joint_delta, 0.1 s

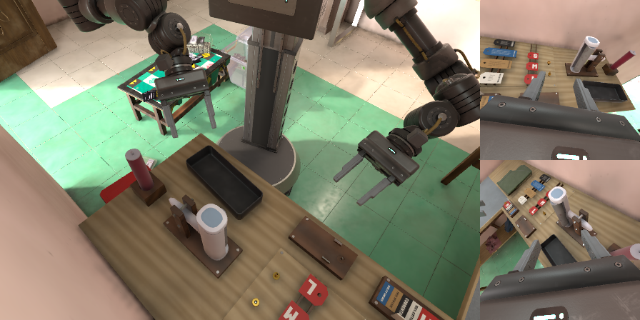R joints 79 21 -72 108 -65 -36 -53, 595 11 271, 57 51 -65, 60 -80 -10, 79. L joints 22 56 -4 108 -56 -9 -108, 594 376 242, 74 -49 -45, -54 -84 4, 56. Torso joints 771. Base. Camera 956 261 736, -55 -21 -81, -38 93 2

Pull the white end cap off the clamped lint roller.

R522423486336513533442500 L646438396405448420498500 B500500500
